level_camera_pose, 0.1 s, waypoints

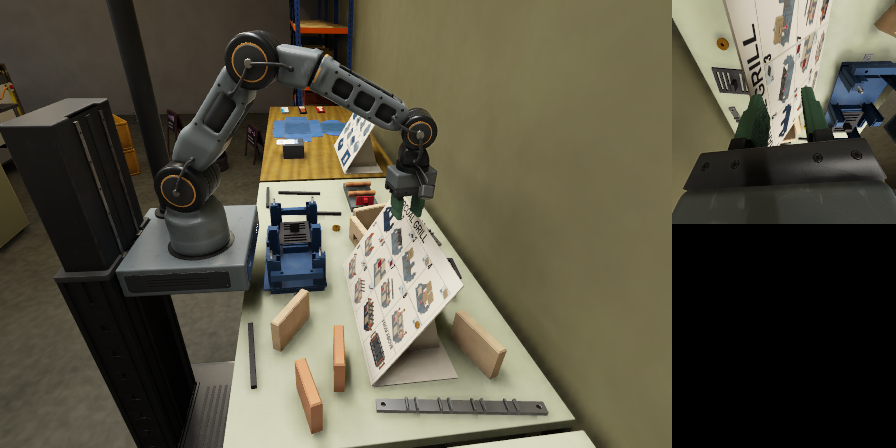R 167 389 720, 0 100 1, -96 0 -29, 38. Base. Camera 682, 1 51 86, 100 -2 0
R542597430500600501404500471038 B500500500

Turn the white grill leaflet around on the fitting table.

R548596426500600500401500485039
